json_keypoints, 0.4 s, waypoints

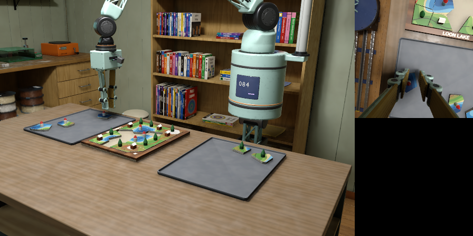R 696 -437 880, 0 1 -100, 100 2 0, 30. Camera 1838 663 1298, -81 -51 -29, -54 84 2
{"arm": {"points": [695.1, -438.5, 1000.4, 670.8, -437.5, 880.3, 720.4, -436.6, 880.5]}}

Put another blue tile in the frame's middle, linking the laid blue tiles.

{"arm": {"points": [684.9, -477.7, 995.2, 660.1, -477.5, 875.2, 709.7, -477.3, 875.2]}}
